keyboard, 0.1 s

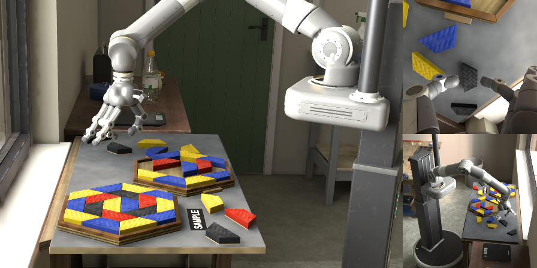R -218 560 1871, 1 100 0, -72 0 -70, 43, tips 0 -34 158, 30 123 159, 0 32 160, -30 118 163. Base. Camera 1465, 1 28 96, 100 -5 0

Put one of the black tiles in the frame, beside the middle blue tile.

> a6 f2 w4 q1
